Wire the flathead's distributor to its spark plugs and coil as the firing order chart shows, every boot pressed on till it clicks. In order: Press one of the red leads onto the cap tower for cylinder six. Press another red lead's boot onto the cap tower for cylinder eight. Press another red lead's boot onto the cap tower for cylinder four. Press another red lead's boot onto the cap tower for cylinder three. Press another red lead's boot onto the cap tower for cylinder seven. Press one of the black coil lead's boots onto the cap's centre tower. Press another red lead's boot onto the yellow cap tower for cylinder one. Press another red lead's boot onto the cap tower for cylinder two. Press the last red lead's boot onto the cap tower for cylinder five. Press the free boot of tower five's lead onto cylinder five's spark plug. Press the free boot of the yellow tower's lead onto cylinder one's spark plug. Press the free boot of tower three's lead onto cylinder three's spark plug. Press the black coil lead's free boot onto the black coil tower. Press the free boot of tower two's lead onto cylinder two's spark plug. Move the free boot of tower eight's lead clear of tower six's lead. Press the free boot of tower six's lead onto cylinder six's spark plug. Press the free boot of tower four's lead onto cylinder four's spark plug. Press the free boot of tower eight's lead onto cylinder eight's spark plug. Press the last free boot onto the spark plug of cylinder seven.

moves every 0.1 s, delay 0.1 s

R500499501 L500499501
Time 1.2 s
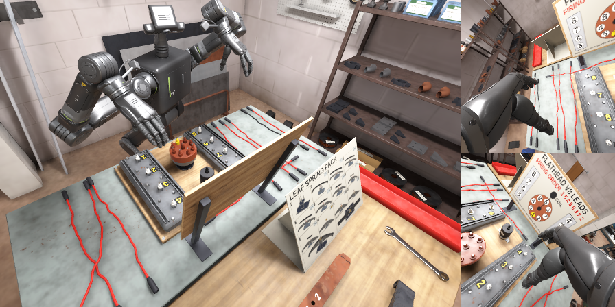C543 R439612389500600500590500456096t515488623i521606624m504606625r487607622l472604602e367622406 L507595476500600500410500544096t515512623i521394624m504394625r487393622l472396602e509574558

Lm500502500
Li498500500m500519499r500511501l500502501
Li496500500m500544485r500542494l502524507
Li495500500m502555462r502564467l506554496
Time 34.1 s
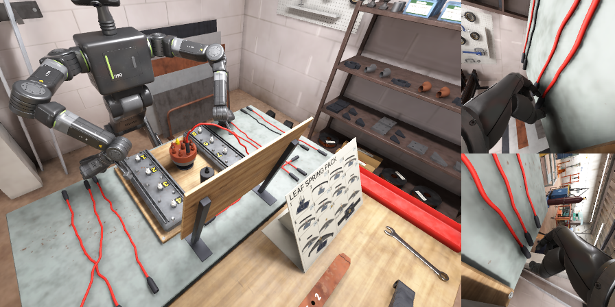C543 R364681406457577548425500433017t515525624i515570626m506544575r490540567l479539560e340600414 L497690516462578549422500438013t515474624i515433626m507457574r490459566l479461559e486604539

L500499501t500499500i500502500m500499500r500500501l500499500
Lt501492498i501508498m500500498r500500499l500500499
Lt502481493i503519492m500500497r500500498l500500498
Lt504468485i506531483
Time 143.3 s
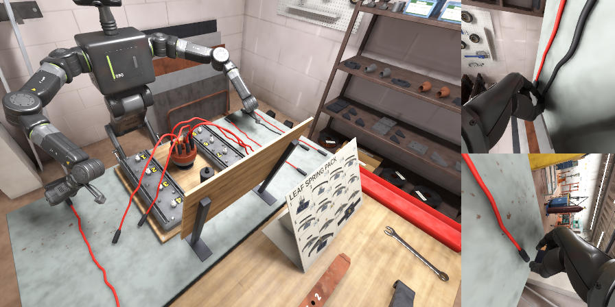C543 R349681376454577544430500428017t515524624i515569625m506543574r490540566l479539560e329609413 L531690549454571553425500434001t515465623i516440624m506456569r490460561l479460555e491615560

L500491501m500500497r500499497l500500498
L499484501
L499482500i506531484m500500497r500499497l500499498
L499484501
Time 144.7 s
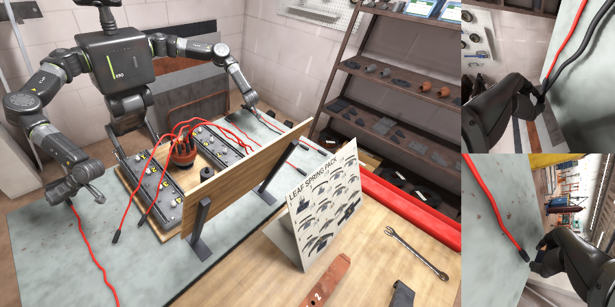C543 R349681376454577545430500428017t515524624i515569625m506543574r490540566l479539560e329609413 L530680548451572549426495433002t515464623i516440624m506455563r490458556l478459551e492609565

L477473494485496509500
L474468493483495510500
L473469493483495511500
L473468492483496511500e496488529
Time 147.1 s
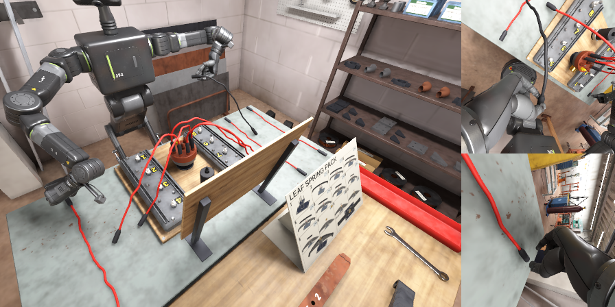C543 R349681376454577544430500428017t515524624i515569625m506543574r490540566l479539560e330609413 L465619507422531446461408504001t517464623i516440624m506455563r490457556l478458551e480599610

L488506461498494480500e514490471
L488507461498494480500t501470485i506532483e515487467
L488507462498494480500e515487464
L487508462498494480500e514486456
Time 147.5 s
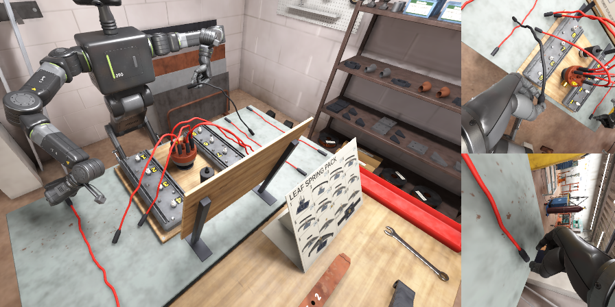C543 R349681376454577544430500428017t515524624i515569625m506543574r490540566l479539560e330609413 L461623491437549440437422502001t518464623i516440625m506455563r490457556l478458551e486595597

L487507462497494480500
L487507462497494480500
L487507462498494480500
L487507462498494480500
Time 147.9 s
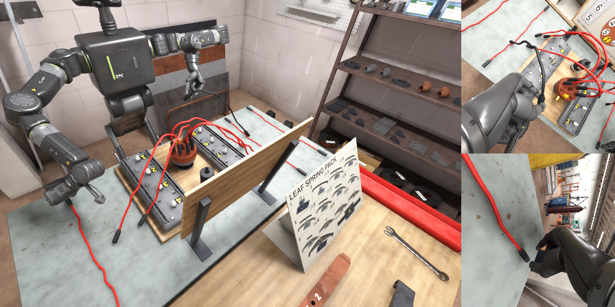C543 R349681376454577544430500428017t515524624i515569625m506543574r490540566l479539560e330609413 L457627475458562434418443498001t518464623i516440625m506455563r490457556l478458551e491589575

L487508462498494480500
L487508463498494480500
L487508463498494480500
L487509463498494480500
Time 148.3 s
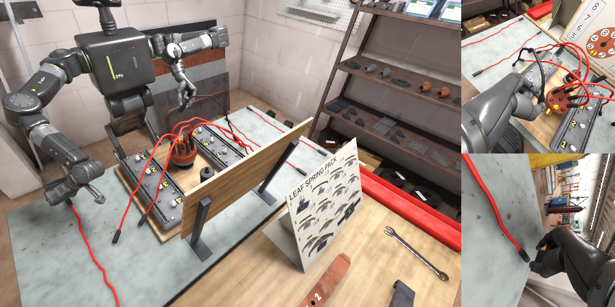C543 R349681376454577544430500428017t515524624i515569625m506543574r490540566l479539560e329609413 L453630458483569430406468492001t517464623i517440625m506455563r490457556l478458551e488584547

L488510464498494480500e478512435
L492513465497494480500e477524441
Re501502500 L496516467497494481500e476525450
Re502498500 L499518475498496485500e479520463
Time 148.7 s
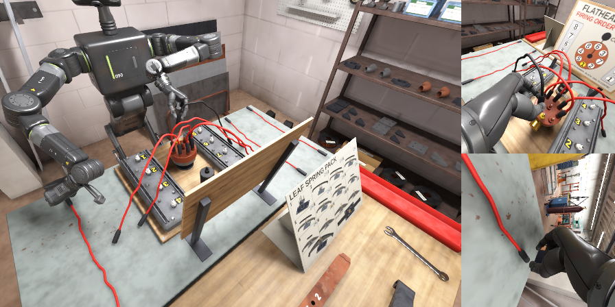C543 R349682376454577545430500428017t515524624i515569625m506543574r490540566l479539560e329610413 L450636442508568428401495484001t517464623i517440625m506455563r490457556l478458551e479591523

L500515483499497490500e486516477
L501511492499498495500e491513487
L500504497500499497500t501470486i506532482e498511495
L500499500500500499500
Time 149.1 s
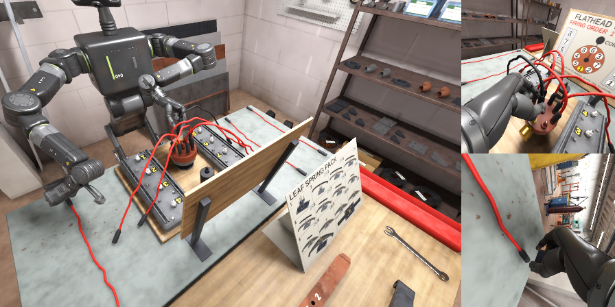C543 R349681376454577544430500428017t515524624i515569625m506543574r490540566l479539560e330608413 L450640437517566427402505482001t517464623i516440625m506455563r490457556l478458551e475596517

hold
hold
hold
hold
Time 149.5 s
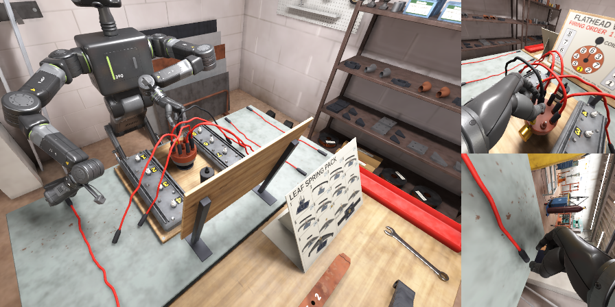C543 R349681376454577545430500428017t515524624i515569625m506543574r490540566l479539560e330609413 L450641437517567427402505482002t516465623i516440624m506455563r490457556l478458551e475597516

hold
hold
L501499503
hold
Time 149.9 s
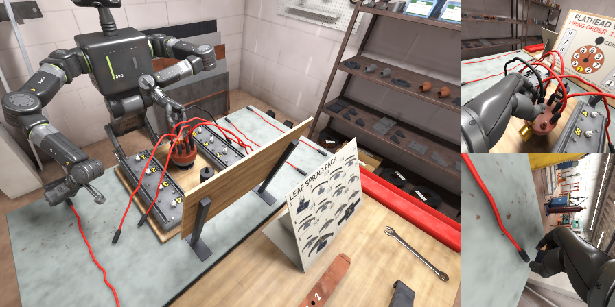C543 R349681376454577545430500428017t515524624i515569625m506543574r490540566l479539560e330609413 L450641437517567427402504482002t516465623i516440624m506455563r490457556l478458551e475597517

L501499503
hold
hold
hold
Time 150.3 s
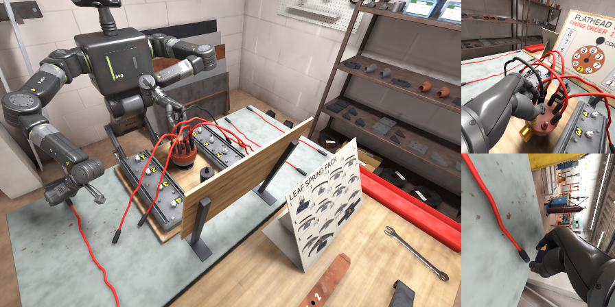C543 R349681376454577545430500428017t515524624i515569625m506543574r490540566l479539560e330609413 L451641437517567427402504482002t516465623i516440624m506455563r490457556l478458551e475598517

hold
hold
hold
hold
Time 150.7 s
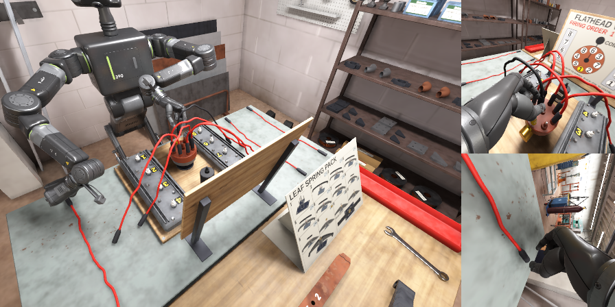C543 R349681376454577545430500428017t515524624i515569625m506543574r490540566l479539560e330609413 L451641437517567427402504482002t516465623i516440624m506455563r490457556l478458551e475598517

hold
hold
hold
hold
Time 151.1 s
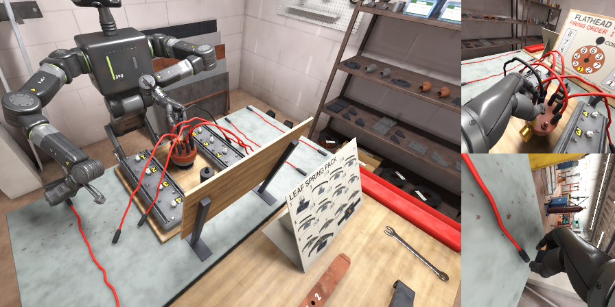C543 R349681376454577545430500428017t515524624i515569625m506543574r490540566l479539560e330609413 L451641437517567427402504482002t515465623i516441624m506455563r490457556l478458551e475598517

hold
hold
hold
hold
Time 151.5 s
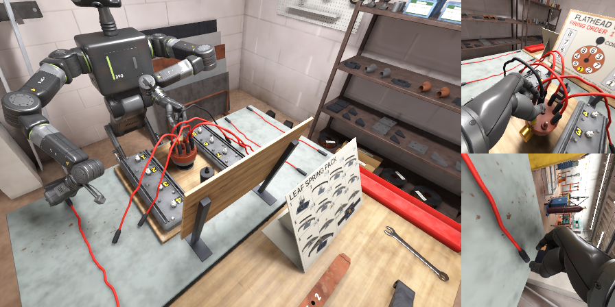C543 R349681376454577545430500428017t515524624i515569625m506543574r490540566l479539560e330609413 L450641437517567427402504482002t515465623i516441624m506455563r490457556l478458551e475598517

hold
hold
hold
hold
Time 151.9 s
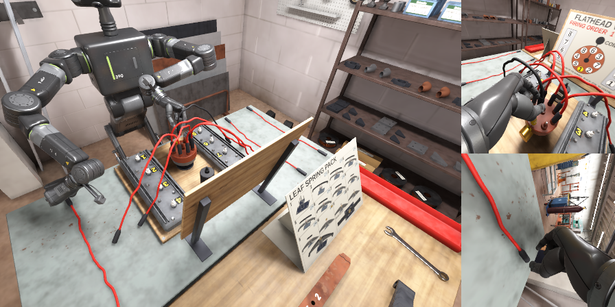C543 R349681376454577545430500428017t515524624i515569625m506543574r490540566l479539560e330609413 L450641437517567427402504482002t515465623i516441624m506455563r490457556l478458551e475598517

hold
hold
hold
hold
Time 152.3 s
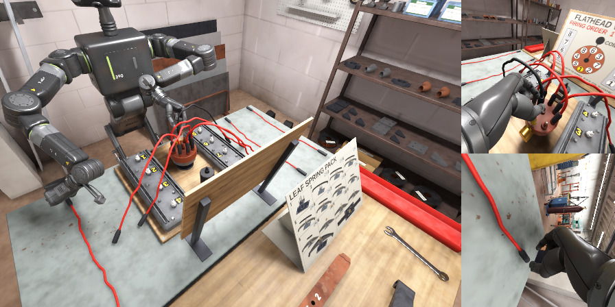C543 R349681376454577545430500428017t515524624i515569625m506543574r490540566l479539560e330609413 L450641437517567427402504482002t515465623i516441624m506455563r490457556l478458551e475598517

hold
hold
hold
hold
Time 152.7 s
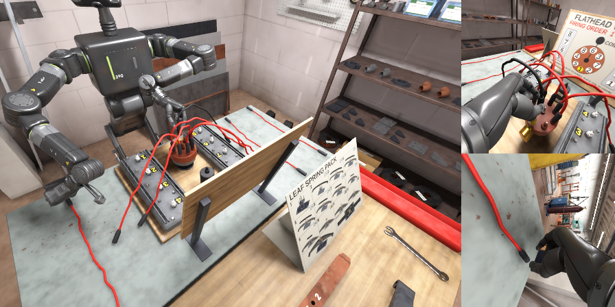C543 R349681376454577545430500428017t515524624i515569625m506543574r490540566l479539560e330609413 L451641437517567427402505482002t515465623i516441624m506455563r490457556l478458551e475598517

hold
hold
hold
L503501495502500500500
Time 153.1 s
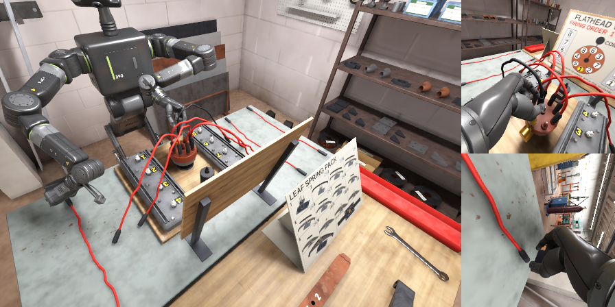C543 R349681376454577545430500428017t515524624i515569625m506543574r490540566l479539560e330609413 L450641437517567427402505482002t515465623i516441624m506455563r490457556l478458551e475598517

L507504488505500500500t503468485i506530484
L508505485506500501500
L507505486506500501500
L505506491
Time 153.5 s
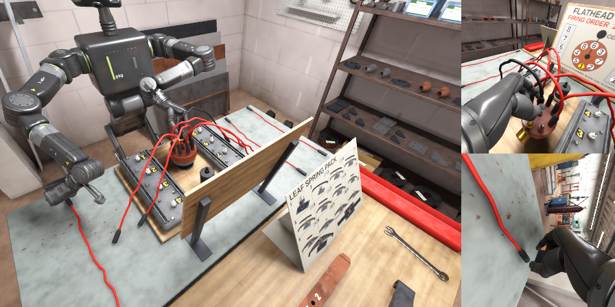C543 R349681376454577545430500428017t515524624i515569625m506543574r490540566l479539560e330609413 L453644431516572433402505482002t514465623i516441624m506455563r490457556l478458551e473598515

L502507498
L500507501t506466483i506532483
L500507502
L499508501e498512498
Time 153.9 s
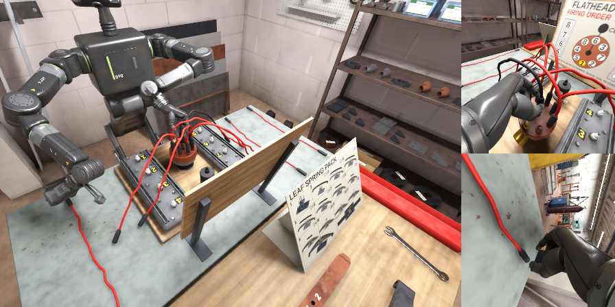C543 R349681376454577544430500428017t515524624i515569625m506543574r490540566l479539560e330609413 L454647430516573433402505482002t514465623i516440624m506455563r490457556l478458551e473600514

L499509501e498516498
L499510501e498517499
L500509501e499515500
L501507501
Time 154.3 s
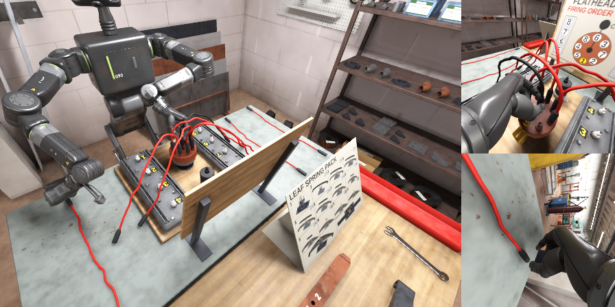C543 R349681376454577544430500428017t515524624i515569625m506543574r490540566l479539560e330608413 L453650430516573433402505482002t514465623i516440624m506455563r490457556l478458551e473606514

L501505501
hold
hold
L499505501
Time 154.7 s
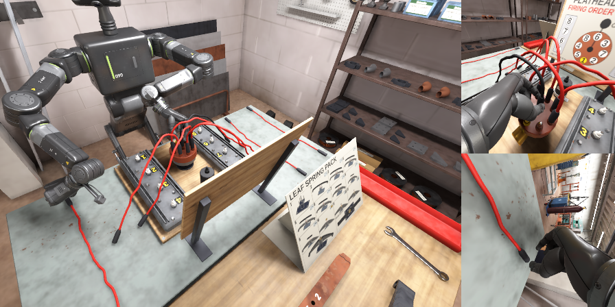C543 R349681376454577545430500428017t515524624i515569625m506543574r490540566l479539560e330609413 L453651430516573433402505482002t515465623i516440624m506455563r490457556l478458551e473607514

L498508501
L499511501501500500500
L499514501e498512499
L499513501e498514500
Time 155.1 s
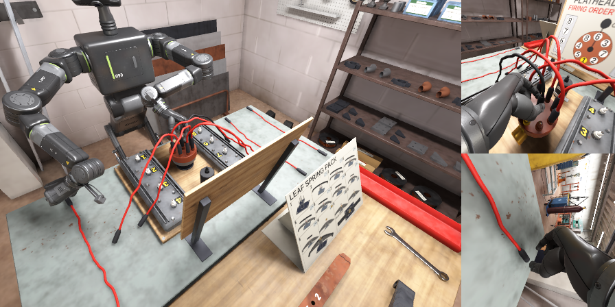C543 R349681376454577544430500428017t515524624i515569625m506543574r490540566l479539560e330609413 L453653430517572433402506482001t515464623i517440624m506455563r490457556l478458551e472609514

L499510501501500501500e499509500
hold
L499508501
L500503501e500506501
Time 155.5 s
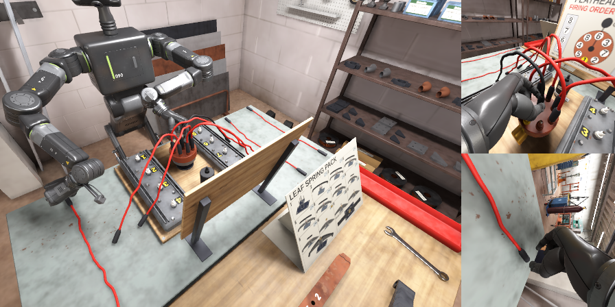C543 R349681376454577544430500428017t515524624i515569625m506543574r490540566l479539560e330609413 L453653430517572433402506481001t516464623i517440624m506455563r490457556l478458551e472610514

L501498501e501505502
L501496501
L500496501
L500496501
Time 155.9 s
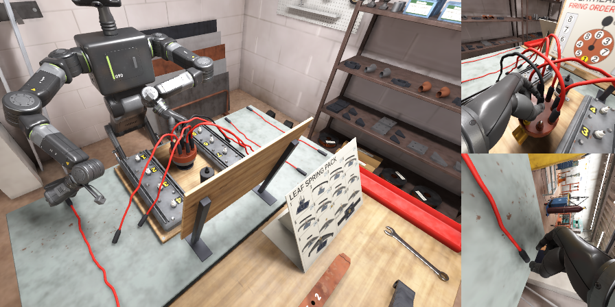C543 R349681376454577545430500428017t515524624i515569625m506543574r490540566l479539560e330609413 L453652430516573434402505482001t515464623i516440624m506455563r490457556l478458551e472611514

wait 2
L500498501t505467484i506532483
L500499502t503477491i504524490m500500502r500501502l500501501
Lt502496498i501506498m500501505r500501504l501502505
L500499501t501508501i499494501m500501510r500502508l501503506
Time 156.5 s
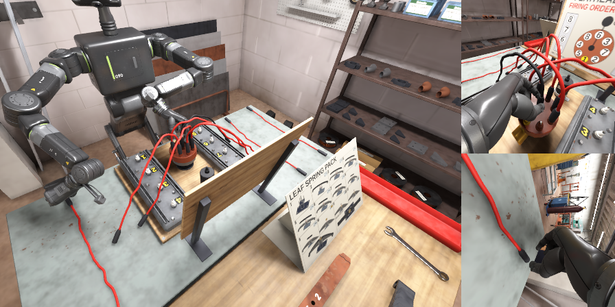C543 R349681376454577544430500428017t515524624i515569625m506543574r490540566l479539560e330609413 L453652430516573434402505481002t515465623i517440625m506455564r490458557l478459551e472611514

Lt500510501i498493501m500500508r500501505l501501507
Lt500510501i498492500m500500506
Lt500505501i498494500r500500502l500500502
Lt500501500l500500501
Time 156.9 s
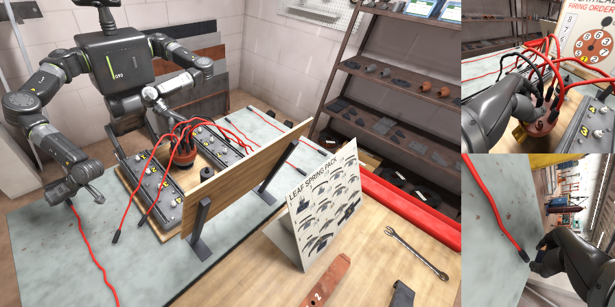C543 R349681376454577545430500428017t515524624i515569625m506543574r490540566l479539560e330609413 L453652430516573434402505482014t515474624i515434625m506456573r490459563l479461559e472611514

Lt500499500i499496500m500500501r500500502
Lr500500502
Lt500499500
L501498504
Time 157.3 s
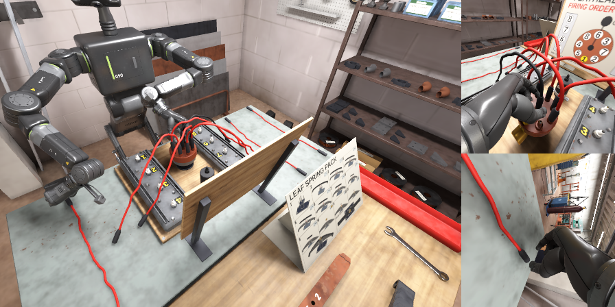C543 R349681376454577545430500428017t515524624i515569625m506543574r490540566l479539560e330609413 L453652430516573434402505482015t515474624i515432625m507456574r490459565l478461560e472611514

L499490511i500498501
L499482520501500501500t500502500i500496501
L506484532505498503500i500496501
L516492540510496505500i500498500e517490522
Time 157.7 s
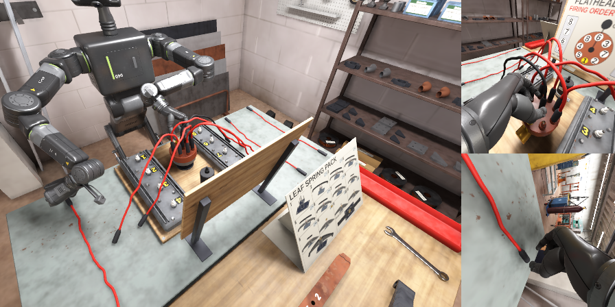C543 R349681376454577545430500428017t515524624i515569625m506543574r490540566l479539560e330609413 L453648435516574435402505482016t515475624i515430626m507456574r490459566l478461560e476609518

L524501544515495507500i500499500e519492527
L528507543517495508500i500502499e518495529
L530511544518494508500e518499532
L529510544518494508500e515496530
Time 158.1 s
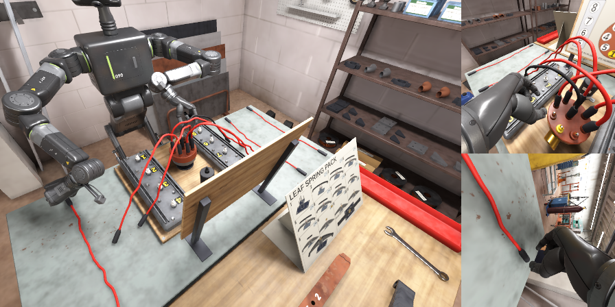C543 R349681376454577545430500428017t515524624i515569625m506543574r490540566l479539560e330609413 L463650453512587452403500475017t515476624i515430625m507456574r490459566l478461560e483607531

L530511544519494509500e514485530
L530511544519495508500e512473529
L530510543518495508500e509471527
L530511544518494508500e507474526
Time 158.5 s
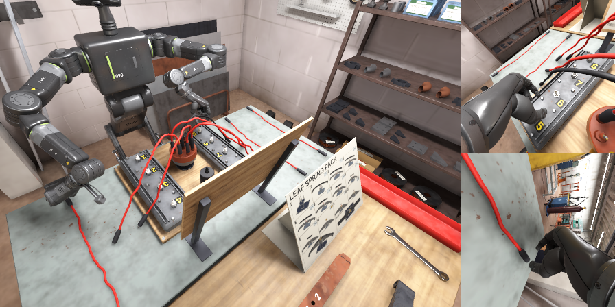C543 R349681376454577545430500428017t515524624i515569625m506543574r490540566l479539560e330609413 L474655472504597477406496467017t515476624i515430625m507456574r490459566l478461560e489598543

L531512544518494509500e505480524
Re501500500 L531511543518494508500e503484521
L531511543518494508500e503491520
L530512544518494508500e503500518
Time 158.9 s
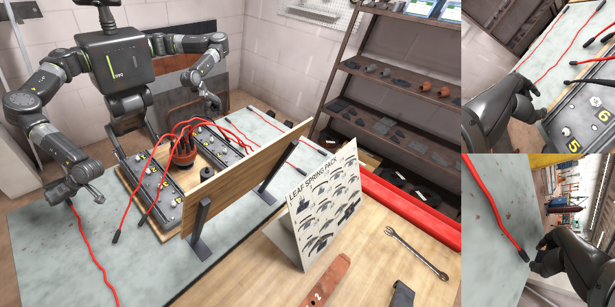C543 R349681376454577545430500428017t515524624i515569625m506543574r490540566l479539560e330609413 L487660491492600502410494458017t515476624i515430625m507456574r490459566l478461560e490592553

L530512544518494508500e503504517
L530513543518494508500e503506513
L530514542518494508500
L528517540518494508500
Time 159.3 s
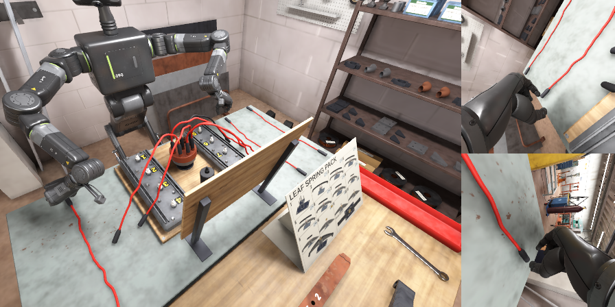C543 R349681376454577544430500428017t515524624i515569625m506543574r490540566l479539560e330609413 L499666510479594526414495449017t515476624i515430625m507456574r490459566l478461560e491594559

L521523531517495507500
L514531522516495507500
L507531511512497505500
L502524503507498502500
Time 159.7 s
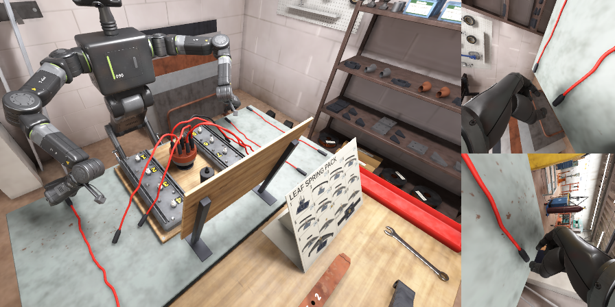C543 R349681376454577544430500428017t515524624i515569625m506543574r490540566l479539560e330609413 L507676522466582545419498441017t515476624i515430625m507456574r490459566l478461560e491602555

L499514500
L499506501
hold
L499500501500500500500
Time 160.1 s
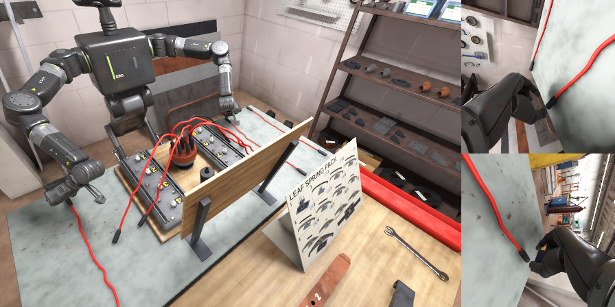C543 R349681376454577544430500428017t515524624i515569625m506543574r490540566l479539560e330609413 L507681523465580548420500440017t515476624i515430625m507456574r490459566l478461560e491604553

L499499500
hold
hold
hold
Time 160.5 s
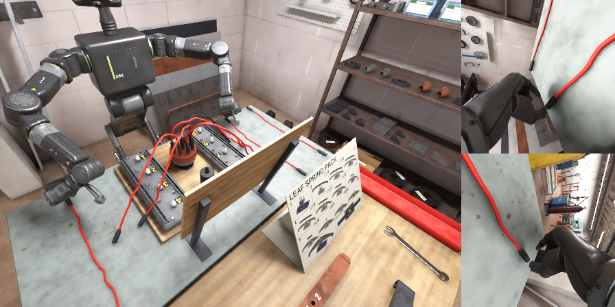C543 R349681376454577544430500428017t515524624i515569625m506543574r490540566l479539560e330609413 L507681522464580548420500440017t515476624i515430625m507456574r490459566l478461560e491604552

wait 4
L499499500
hold
hold
hold
L498505501498502499500e500499500
L496510501496503497500e500499502
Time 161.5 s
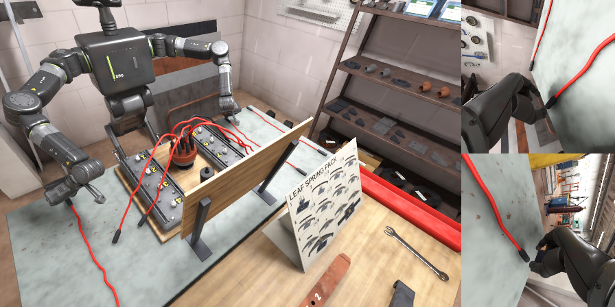C543 R349681376454577544430500428017t515524624i515569625m506543574r490540566l479539560e330609413 L506682522465580548420500441017t515476624i515430625m507456574r490459566l478461560e491604552

L497512502
L498512501498501499500
L499512501
L499510500
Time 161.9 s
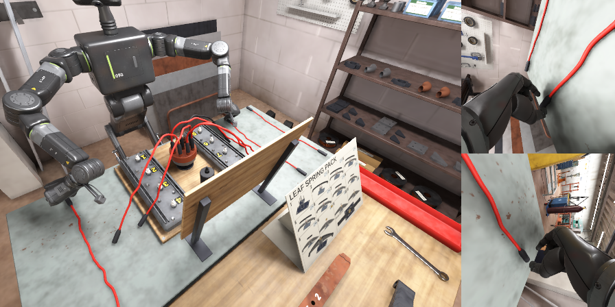C543 R349681376454577544430500428017t515524624i515569625m506543574r490540566l479539560e330608413 L506687522468583546418500443017t515476624i515430625m507456574r490459566l478461560e491606553

L500506501
hold
hold
Lt500498500i500501500
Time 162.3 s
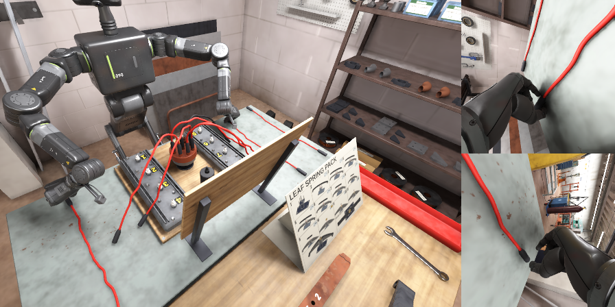C543 R349681376454577544430500428017t515524624i515569625m506543574r490540566l479539560e330608413 L506690522468583546418500443017t515476624i515430625m507456574r490459566l478461560e491607552

L499499500t500495500i500504500
hold
hold
Lt500497499i500503499
Lt501487497i502512497m500500498r500500498l501500498
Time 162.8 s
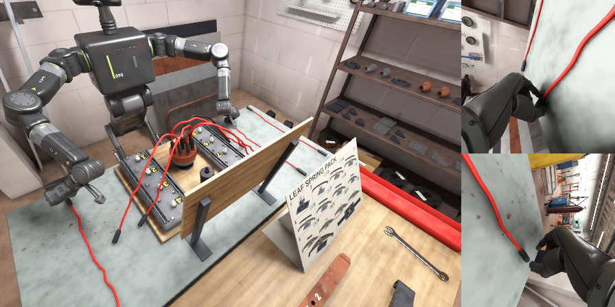C543 R349681376454577544430500428017t515524624i515569625m506543574r490540566l479539560e330608413 L506690522468583546418500443010t515471624i515434625m507456574r490459566l478461560e491607552

Lt500499500i500500501m499500500r500501500l501500500
Lt501492498i501507498m500500498r500500499l500500499
Lt501485494i502515494m500500497r500500497l500500498
Lt503473488i504527488
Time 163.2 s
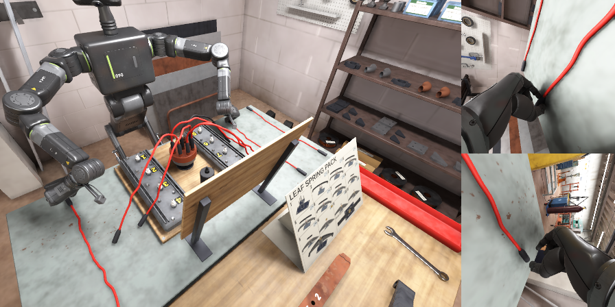C543 R349681376454577544430500428017t515524624i515569625m506543574r490540566l479539560e330608413 L506690522468583546418500443003t515465623i516439624m506456572r490460564l478461558e491607552

Lt503470486i505528486m500500497r500500497l501499497
Lt504470485i505530485m500500497r500500497
Lm500500497l501499498
Lt506470486m500500497r500499497l500499498
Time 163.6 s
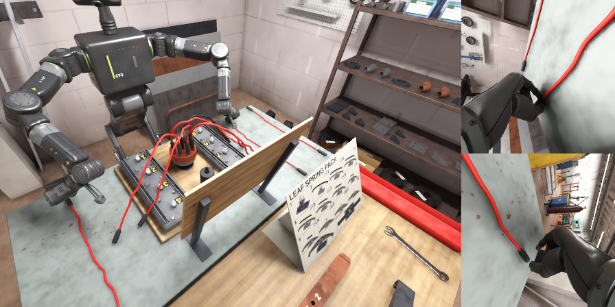C543 R349681376454577544430500428017t515524624i515569625m506543574r490540566l479539560e330608413 L506690522468583546418500443001t514464622i516439624m506456568r490460560l479460555e491607552

L500498501m500500497l500500498
L499491501
L499484501m500500497r500499498l500499498
L499482501
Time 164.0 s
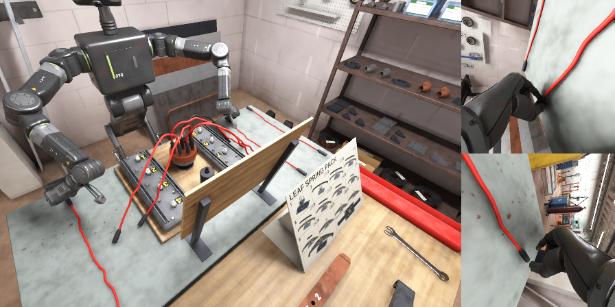C543 R349681376454577544430500428017t515524624i515569625m506543574r490540566l479539560e330608413 L506687522468583546418500443001t515464623i516439624m507456565r490459558l478459553e491606553

L500483501
L500489501t505470485m500499499r500499498l500499499
L500494501
hold
